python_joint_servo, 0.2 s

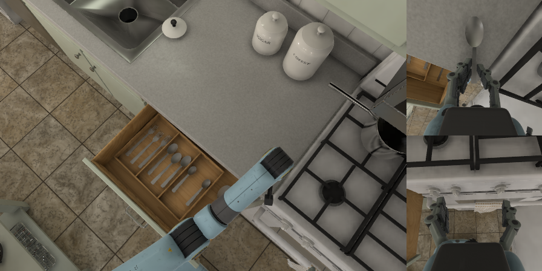R joints 12 0 135 0 -98 0, 492 -243 952, 71 -1 -71, -1 -100 0, 104. L joints 60 -14 56 -5 -109 38, 645 90 930, 7 -7 -99, 47 -88 10, 12. Torso joints 410. Camera 388 156 1889, 22 19 -96, 65 -76 0
right.servo_j([0.208, 0.007, 2.349, 0.000, -1.717, 0.006])
right.gripper.move(0.104)
left.servo_j([1.053, -0.251, 0.978, -0.086, -1.905, 0.669])
left.gripper.move(0.012)
torso.move(0.410)

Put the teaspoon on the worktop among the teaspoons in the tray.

right.servo_j([0.207, 0.004, 2.350, -0.003, -1.717, 0.004])
left.servo_j([0.896, -0.223, 1.304, -0.042, -1.957, 0.590])
left.gripper.move(0.000)
